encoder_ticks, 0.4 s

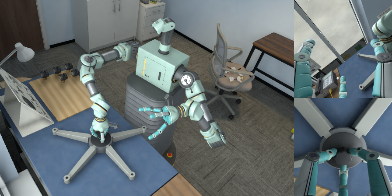R joints 97 10 -111 82 124 -84 97, 526 -14 70, 0 0 -100, 100 -6 0, 35, tips 0 -25 146, 23 13 145, -22 14 145. L joints 25 54 7 144 -144 71 -85, 476 250 367, 88 -47 -8, -47 -88 -4, 142, tips 0 82 147, 71 -41 147, -71 -41 147. Torso joints 338. Base. Camera 1128 633 1172, -64 -40 -66, -62 78 12
3147,2162,782,2985,3458,1090,3152,35,0,-25,146,23,13,145,-22,14,145,2329,2658,2127,3688,414,2852,1085,142,0,82,147,71,-41,147,-71,-41,147,338,0,0,2048

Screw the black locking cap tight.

3164,2147,731,2977,3474,1141,3381,21,0,-4,137,-3,-1,132,3,-2,131,2331,2657,2125,3686,414,2851,1084,142,0,82,147,71,-41,147,-71,-41,147,337,0,0,2048
